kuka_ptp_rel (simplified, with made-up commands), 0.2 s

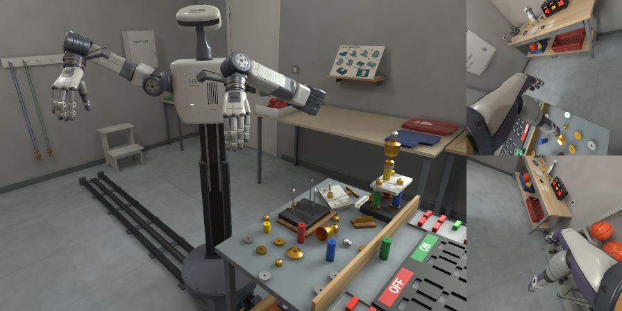R joints -8 119 22 112 100 -58 36, 501 -359 550, 0 0 -100, 100 0 0, 96, tips 15 -12 123, 21 106 124, 4 106 125, -13 107 122, -28 104 102. L joints 82 34 -61 102 55 -97 56, 600 129 481, 0 0 -100, -100 0 0, 96, tips 15 12 123, 21 -106 124, 4 -106 125, -13 -107 122, -28 -104 102. Torso joints 868. Base. Camera 1429 166 775, -92 -4 -38, -3 100 -3

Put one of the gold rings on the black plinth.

R: PTP_REL {A1 0.15, A2 -0.08, A3 -0.05, A4 0.09, A5 -0.04, A6 -0.08, A7 0.02}
L: PTP_REL {A1 0.01, A2 0.03, A3 0.02, A4 0.12, A5 0.02, A6 -0.06, A7 0.07}
L: GRIP(92.2)
L: SET_index({index_x -3.0, index_y 0.0, index_z 0.0})
L: SET_middle({middle_x 0.0, middle_y 33.0, middle_z -6.0})
L: SET_ring({ring_x 0.0, ring_y 20.0, ring_z 1.0})
L: SET_little({little_x 1.0, little_y 8.0, little_z 4.0})
